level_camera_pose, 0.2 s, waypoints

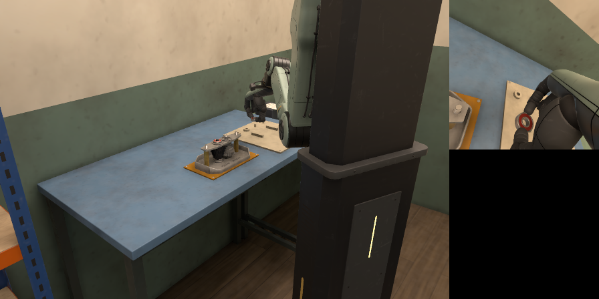R 111 484 1376, 1 100 1, -44 0 90, 15, tips 23 33 129, 24 78 131, 8 55 76, -13 51 67. Base. Camera 593, -1 40 91, 100 2 0
R528621594501600501456500590015t500500500i500500500m500500500r500500500 B500500500

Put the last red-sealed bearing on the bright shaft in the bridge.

R518620585500600500444500583000t500504498i501494498m500499501
